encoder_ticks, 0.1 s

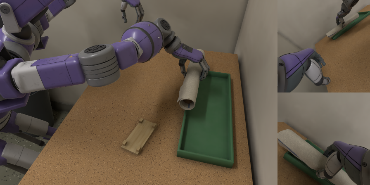R joints 139 18 -103 72 -123 75 -98, 726 -85 86, 20 -7 -98, 91 -35 21, 44, tips 18 16 124, 21 75 125, 4 74 126, -13 73 122. L joints 132 73 -70 104 93 -78 9, 531 308 152, 0 0 -100, -92 40 0, 42, tips 15 -18 125, 21 -75 125, 4 -75 125, -13 -76 121. Torso joints 281. Camera 421 -808 604, 10 78 -62, 99 -13 0
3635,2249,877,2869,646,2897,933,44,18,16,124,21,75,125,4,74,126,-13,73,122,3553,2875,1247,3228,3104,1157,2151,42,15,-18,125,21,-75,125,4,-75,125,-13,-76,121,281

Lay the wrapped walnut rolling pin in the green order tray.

3632,2319,871,2874,629,2832,874,29,18,45,117,21,62,123,5,64,123,-12,68,121,3553,2875,1247,3229,3103,1157,2151,43,15,-18,125,21,-75,125,4,-76,125,-12,-76,121,281
